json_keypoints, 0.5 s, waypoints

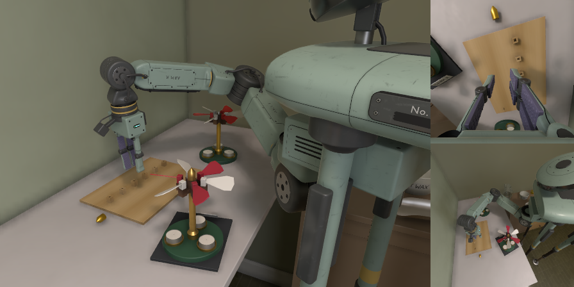R 625 202 974, 2 -10 -99, 99 11 1, 30. Base. Camera -108 551 1362, 70 -60 -39, -65 -76 1
{"arm": {"points": [622.1, 213.7, 1093.9, 599.8, 199.1, 974.2, 649.5, 204.7, 974.7]}, "base": [0.0, 0.0, 0.000]}

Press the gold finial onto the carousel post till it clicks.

{"arm": {"points": [584.8, 349.0, 1031.3, 566.1, 327.6, 912.0, 612.2, 347.1, 911.8]}, "base": [-0.2, 0.0, 0.000]}
